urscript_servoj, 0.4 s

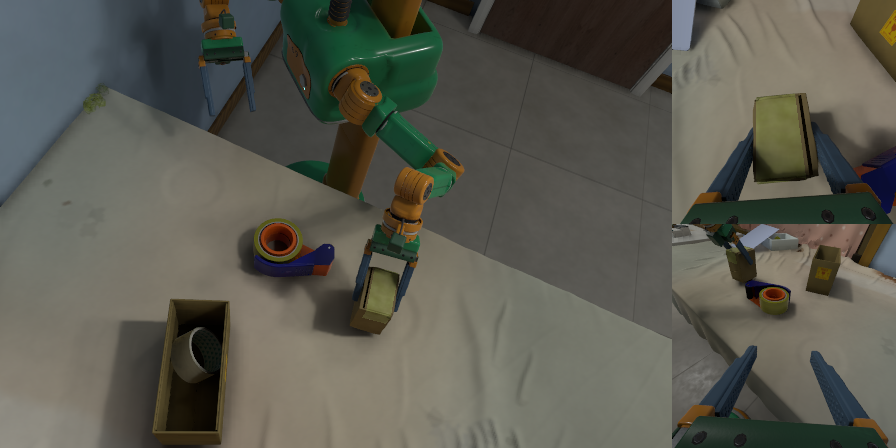R joints 92 36 -69 122 -84 50 9, 317 90 129, 13 84 -53, 99 -15 0, 72. L joints 108 121 -69 104 -111 95 26, 207 565 88, 37 48 -80, 79 -61 -1, 64. Torso joints 561. Camera 563 816 1014, -33 -39 -86, -90 41 15
servoj([1.6142, 0.6278, -1.2129, 2.1223, -1.4640, 0.8703, 0.1498]) # right
rq_move(26) # right
servoj([1.8830, 2.1075, -1.1962, 1.8175, -1.9306, 1.6632, 0.4472]) # left
rq_move(52) # left
set_torso([0.561])

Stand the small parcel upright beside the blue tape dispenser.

servoj([1.6167, 0.6295, -1.2140, 2.1230, -1.4614, 0.8692, 0.1492]) # right
servoj([1.6351, 1.9725, -0.7698, 1.7385, -1.8093, 1.8453, 0.3966]) # left
rq_move(84) # left
